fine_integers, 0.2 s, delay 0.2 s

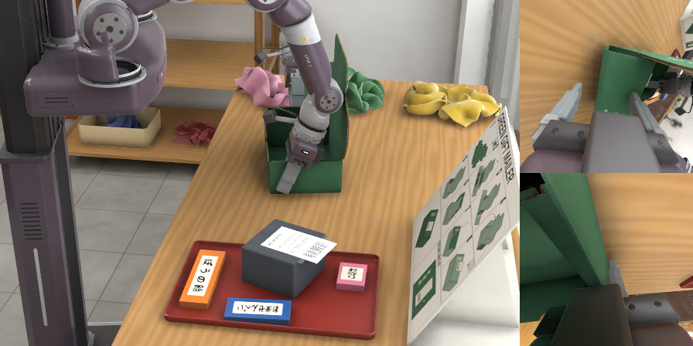R 399 -116 21, -38 0 -93, -1 -100 1, 13. L 452 169 76, -1 -65 -76, -1 -76 65, 86. Base. Camera 262 -1771 896, 5 89 -45, 100 -5 0
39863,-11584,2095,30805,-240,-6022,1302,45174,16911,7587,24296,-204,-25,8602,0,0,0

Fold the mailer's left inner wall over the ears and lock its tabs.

39511,-11564,1451,30586,-155,-7131,383,45154,12630,7142,24605,-205,-18,5899,-7,-3,0
